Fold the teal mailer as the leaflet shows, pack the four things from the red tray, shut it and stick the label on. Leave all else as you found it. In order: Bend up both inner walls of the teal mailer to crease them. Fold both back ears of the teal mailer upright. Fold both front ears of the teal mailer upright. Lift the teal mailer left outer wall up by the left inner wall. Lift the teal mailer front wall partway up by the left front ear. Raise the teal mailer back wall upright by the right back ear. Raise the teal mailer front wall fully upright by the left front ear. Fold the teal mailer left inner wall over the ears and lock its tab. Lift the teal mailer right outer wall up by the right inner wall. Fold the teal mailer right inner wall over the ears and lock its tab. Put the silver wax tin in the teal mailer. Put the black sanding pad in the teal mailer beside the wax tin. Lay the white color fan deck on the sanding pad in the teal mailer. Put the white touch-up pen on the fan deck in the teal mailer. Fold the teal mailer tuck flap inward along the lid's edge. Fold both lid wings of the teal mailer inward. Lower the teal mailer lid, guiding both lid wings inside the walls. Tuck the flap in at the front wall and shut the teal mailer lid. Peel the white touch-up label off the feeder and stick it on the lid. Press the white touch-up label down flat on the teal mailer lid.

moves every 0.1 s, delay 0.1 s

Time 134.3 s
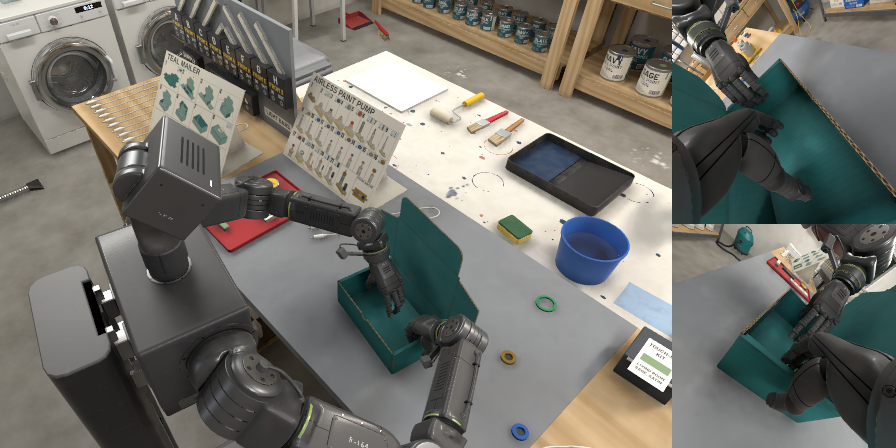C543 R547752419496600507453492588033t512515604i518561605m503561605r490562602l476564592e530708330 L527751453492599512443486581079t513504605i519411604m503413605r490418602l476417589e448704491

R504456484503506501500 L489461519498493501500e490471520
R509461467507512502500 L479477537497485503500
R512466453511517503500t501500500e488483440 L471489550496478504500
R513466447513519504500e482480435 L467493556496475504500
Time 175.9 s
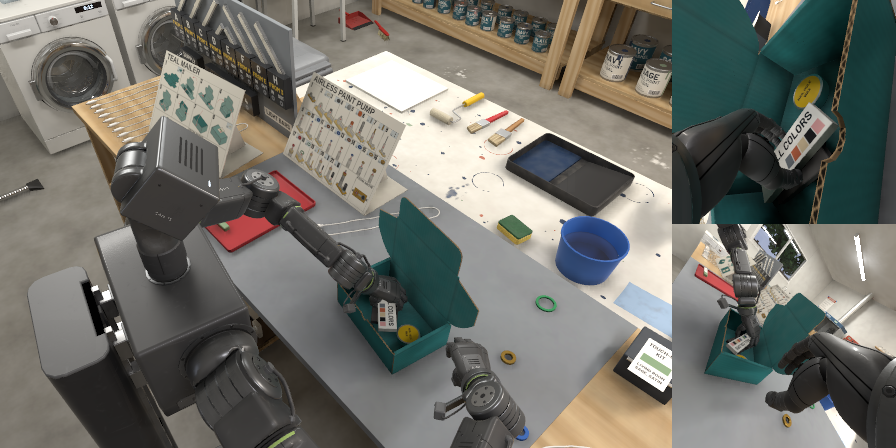C543 R557720385498593537496463593034t513516604i517562605m504562605r490563602l477564592e517685288 L532762453502596527400500508043t512486605i517429607m503432607r489433602l476431592e451701491

Lt500502500i500496501m500498500r500497500
Lt500508500i500492500m500493500r500494500l500494499
Lt500509500i500492498m500494499
Lt501507500m500496499r500496500
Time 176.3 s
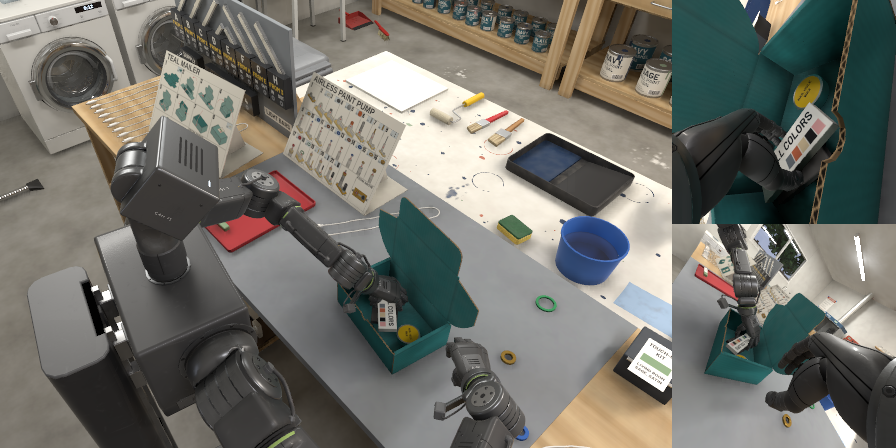C543 R557720385498593537496463593034t513516604i517562605m504562605r490563602l477564592e517685288 L532762453502596527400500508051t512489605i517423608m503428607r489428602l476427592e451701491

Ll501499500
hold
Lt500501500i501498499m500501500
Li501497498
Li501500498
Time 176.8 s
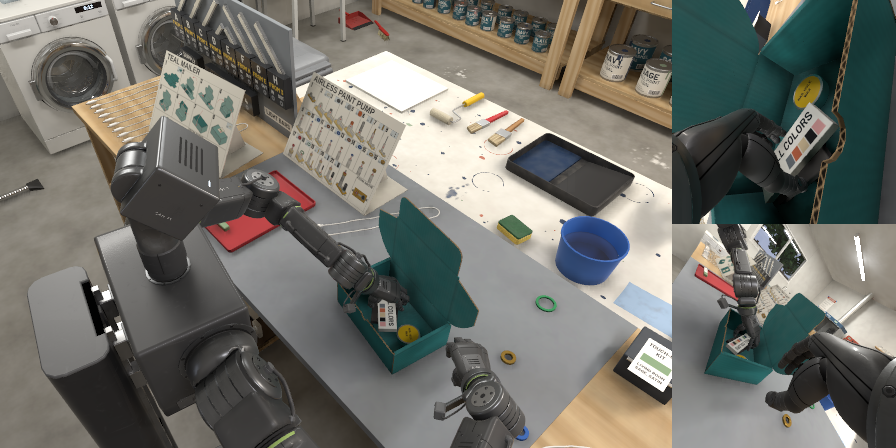C543 R557720385498593537496463593034t513516604i517562605m504562605r490563602l477564592e517685288 L532762453502596527400500508061t513496605i517421607m503424606r489425602l477423591e451701491

Li500499498
Li500503498
Li500503499l500499500
hold
